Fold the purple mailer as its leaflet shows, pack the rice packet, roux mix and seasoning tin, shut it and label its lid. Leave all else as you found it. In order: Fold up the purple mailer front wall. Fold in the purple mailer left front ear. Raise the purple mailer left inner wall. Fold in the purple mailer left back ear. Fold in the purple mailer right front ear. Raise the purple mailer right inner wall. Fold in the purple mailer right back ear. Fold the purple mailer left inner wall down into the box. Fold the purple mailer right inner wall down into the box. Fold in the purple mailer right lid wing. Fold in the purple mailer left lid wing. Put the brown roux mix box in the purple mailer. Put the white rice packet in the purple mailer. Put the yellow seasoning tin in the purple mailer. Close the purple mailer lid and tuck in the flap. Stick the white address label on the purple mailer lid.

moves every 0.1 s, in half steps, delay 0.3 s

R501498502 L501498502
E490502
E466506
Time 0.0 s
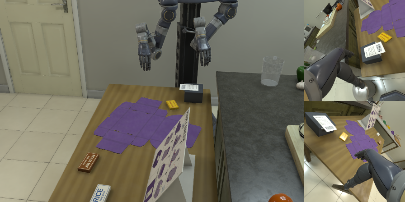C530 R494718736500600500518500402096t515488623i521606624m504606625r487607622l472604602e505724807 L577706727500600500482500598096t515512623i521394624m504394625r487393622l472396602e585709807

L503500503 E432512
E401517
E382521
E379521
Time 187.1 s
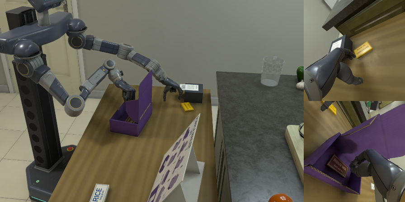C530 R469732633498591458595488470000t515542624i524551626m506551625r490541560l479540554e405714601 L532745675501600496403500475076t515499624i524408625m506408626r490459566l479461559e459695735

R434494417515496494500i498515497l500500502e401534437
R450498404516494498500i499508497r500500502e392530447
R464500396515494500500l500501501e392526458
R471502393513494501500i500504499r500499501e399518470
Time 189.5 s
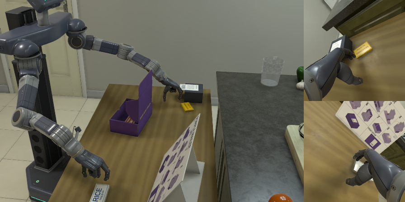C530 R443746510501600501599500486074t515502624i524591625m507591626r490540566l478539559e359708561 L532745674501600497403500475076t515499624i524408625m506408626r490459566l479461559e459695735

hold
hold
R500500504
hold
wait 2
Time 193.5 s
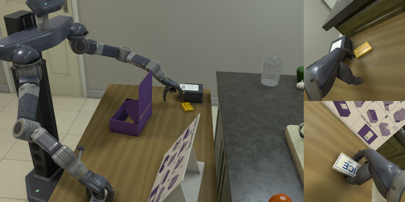C530 R450754490501600500599499487063t515507624i524585625m507586626r490540566l478539559e367710542 L532745674501600496403500475076t515499624i524408625m506408626r490459566l479461559e458699733

R497500503t500505500i500495500m500495500
Rt499500500i500499500m500495500
R496500502501500502500t500499500i500501500m500494500
Rt501504500i500498500m500498500
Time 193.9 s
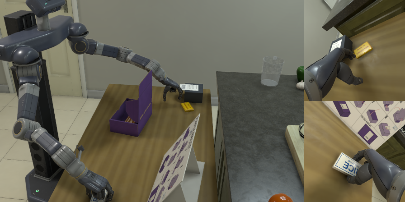C530 R450754490501600500599499487055t515510624i524580625m507582626r490540566l478539559e367710542 L532745675501600496403500475076t515499625i524408625m506408626r490459566l479461559e458699733

Rt501513499i499494499m499496499r500500498l501500498
R498498501t501521498i499490499m499493498r500500497
R499486503t501521498m499491498l501500497
R500470504t501520497i499489499m500490498r500500497
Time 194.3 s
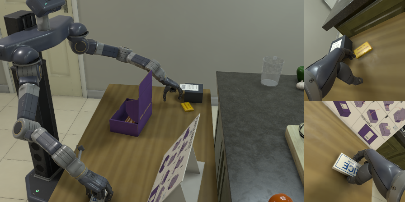C530 R450754490500600500599500487054t515509624i524579625m507578626r490540566l478539559e367710542 L532745675501600496403500475076t515499624i524408625m506408626r490459566l479461559e458699733

R498452512r500500497l501500498
R495444519l501500498
R494446526r500500497l500500498
R495452526
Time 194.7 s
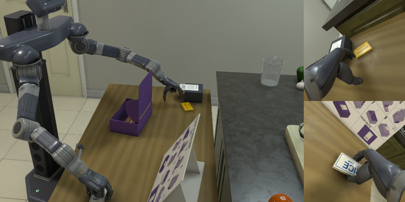C530 R450752490500600500599500487050t515513625i524578625m506579625r490540563l479539556e367709542 L532745674501600497403500475076t515499624i524408625m506408626r490459566l479461559e458699733

R496472517r500501497l500500498
hold
hold
Rr500501498l500501499
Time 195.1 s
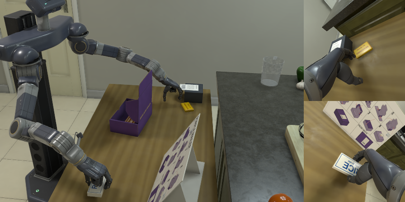C530 R449741495500600500599500487050t515513624i523578626m507578625r490540560l479539554e364709541 L532745674501600496403500475076t515499624i524408625m506408626r490459566l479461559e458699733

hold
hold
R500496500r500502499l500501499
hold
hold
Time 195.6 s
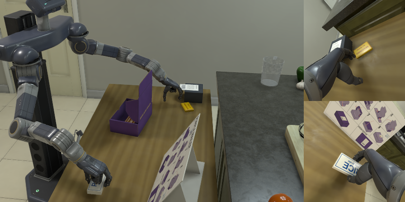C530 R449740495500600500599500487050t515513624i523578626m507578625r490541557l478540552e363709541 L532745674501600496403500475076t515499625i524408625m506408626r490459566l479461559e458699733

R498496501
Re497494497
hold
R496496517499502498500
R491492542
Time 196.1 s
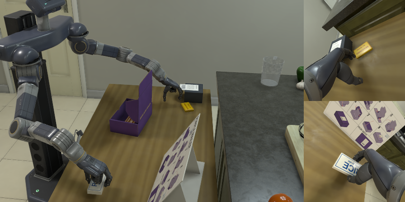C530 R449739495500600500599500487050t515513624i523578626m507578625r490543556l478541551e364708541 L532745674501600496403500475076t515499625i524408625m506408626r490459566l479461559e458699733

R485486569499504498500
R481482590498506496500
R480482603500506496500
R479482606500506496500e469540534
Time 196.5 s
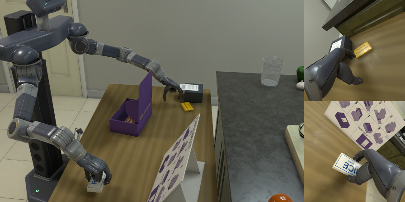C530 R448739499501600500599499486050t515513624i523578626m507578625r490543556l478541551e361710542 L532745674501600497403500475076t515499625i524408625m506408626r490459566l479461559e458699733

R481482607500506496500t500520497l500501500e473536535
R481482607500508496500e482534535
R486484607500506496500
R490484608500506496500
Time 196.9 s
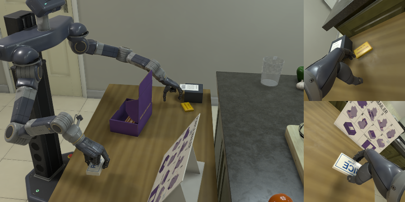C530 R444735520504600499598496482050t515513624i523578626m507578625r490543556l478541551e353720549 L532745675501600496403500475076t515499625i524408625m506408626r490459566l479461559e458699733

R493486609498506496500
R497490609498504496500
R504492609500502496500e518518523
R509494607500502496500e524512516
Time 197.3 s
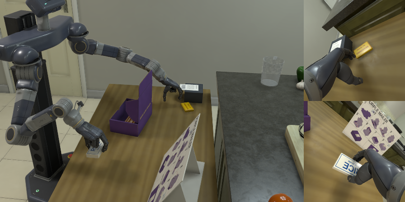C530 R441732544508600498597492476050t514513624i523577626m507578625r490543556l478542551e350728558 L532745674501600496403500475076t515499625i524408625m506408626r490459566l479461559e458699733

R513496605498504496500e535510516
R516498608498504496500e545508514
R518500607500502496500e552506511
R520500606500502494500e562502509
